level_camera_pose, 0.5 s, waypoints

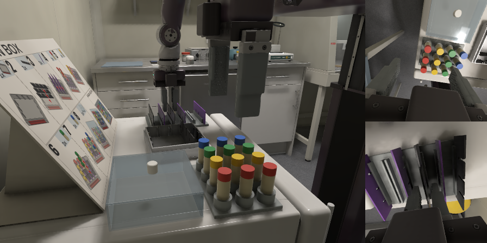R -43 227 758, 0 100 0, -97 0 -23, 22. L 66 80 322, 0 100 0, -20 0 98, 94. Base. Camera 276, 0 34 94, 100 0 0
R489557440500600500403500477022 L516520331500600500480500598094 B500500500

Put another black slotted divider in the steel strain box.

R489557440500600500403500477000
